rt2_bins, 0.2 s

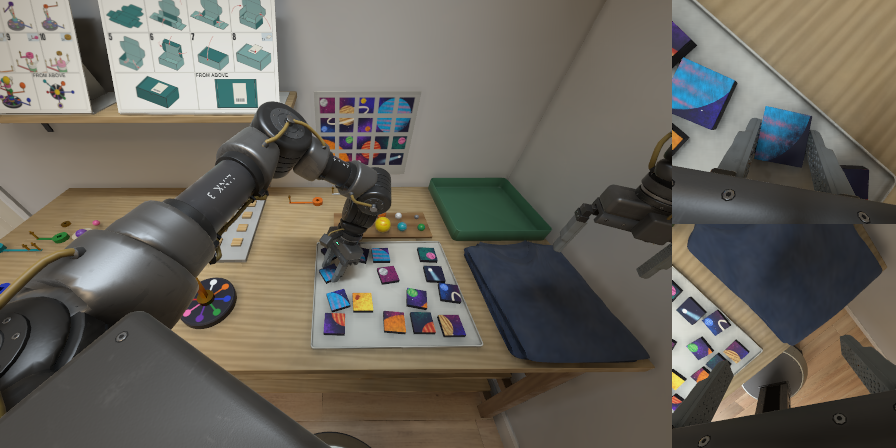R 589 -232 271, 0 0 -100, 0 -100 0, 110. L 495 259 21, -35 22 -91, 53 85 0, 46. Base. Head 29 43. Camera 123 40 608, 64 35 -68, 48 -88 0

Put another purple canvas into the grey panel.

0 128 128 128 128 128 128 0 128 128 128 128 128 128 156 128 128 128 128 128
